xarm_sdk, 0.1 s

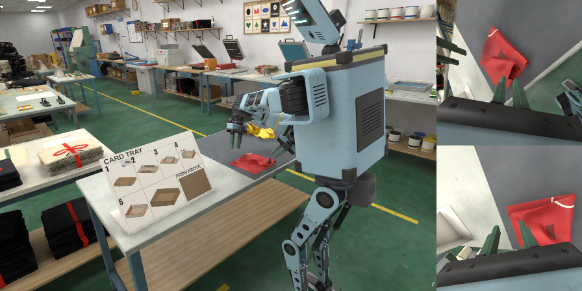R 444 139 899, -13 31 -94, -5 -95 -30, 40. L 252 37 879, 61 26 -75, -67 -33 -67, 15. Base. Camera -513 1046 1474, 71 -58 -40, -65 -76 -5
right.set_servo_cartesian([443.9, 138.7, 899.3, -162.3, 7.7, -0.3])
right.set_gripper_position(309)
left.set_servo_cartesian([251.7, 36.5, 878.8, -138.3, -1.6, -65.0])
left.set_gripper_position(113)
base.move(0.0, 0.0, 0.0)

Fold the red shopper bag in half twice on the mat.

right.set_servo_cartesian([444.5, 138.7, 900.6, -162.3, 7.6, -0.3])
left.set_servo_cartesian([248.2, 41.8, 879.1, -141.7, -7.8, -59.7])
base.move(0.0, 0.2, 0.0)
